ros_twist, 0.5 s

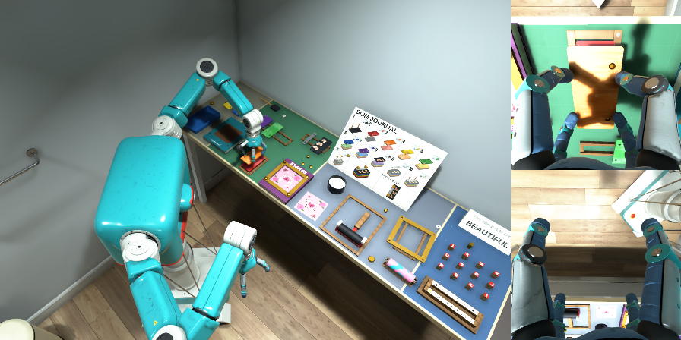R 352 -300 248, 1 -1 -100, 0 100 -1, 126, tips 0 -73 123, 72 0 123, 0 72 123, -72 0 123. L 404 342 77, 0 0 -100, -100 1 0, 69, tips 0 39 123, 43 0 123, 0 -43 124, -42 0 123. Base. Camera 379 -676 1194, 2 63 -77, 100 -4 -1

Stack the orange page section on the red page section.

right_twist: {linear: {x: 0.000, y: 0.000, z: 0.000}, angular: {x: 0.00, y: 0.00, z: 0.00}}
right_gripper: {position: 0.126}
right_thumb: {thumb_x: 0.000, thumb_y: 0.000, thumb_z: 0.000}
right_index: {index_x: 0.000, index_y: 0.000, index_z: 0.000}
right_middle: {middle_x: 0.000, middle_y: 0.000, middle_z: 0.000}
right_ring: {ring_x: 0.000, ring_y: 0.000, ring_z: 0.000}
left_twist: {linear: {x: 0.000, y: 0.001, z: -0.013}, angular: {x: 0.00, y: 0.00, z: 0.00}}
left_gripper: {position: 0.054}
left_thumb: {thumb_x: 0.000, thumb_y: 0.000, thumb_z: 0.000}
left_index: {index_x: 0.000, index_y: 0.000, index_z: 0.000}
left_middle: {middle_x: 0.000, middle_y: 0.000, middle_z: 0.000}
left_ring: {ring_x: 0.000, ring_y: 0.000, ring_z: 0.000}
cmd_vel: {linear: {x: 0.000, y: 0.000}, angular: {z: 0.000}}
